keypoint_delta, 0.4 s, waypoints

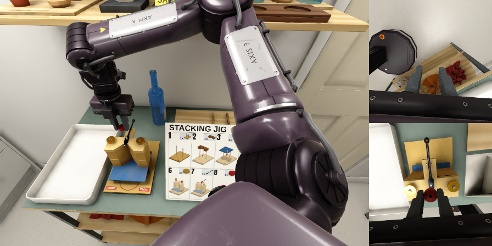R -212 421 389, 0 100 1, 100 0 -6, 24. L -430 480 -37, 0 100 1, -75 0 66, 30. Base. Head -49 46. Camera 1511, 0 72 69, 100 0 0

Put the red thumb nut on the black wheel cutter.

R500504501512500498491499500 L501500500499500500499500500 B500500500
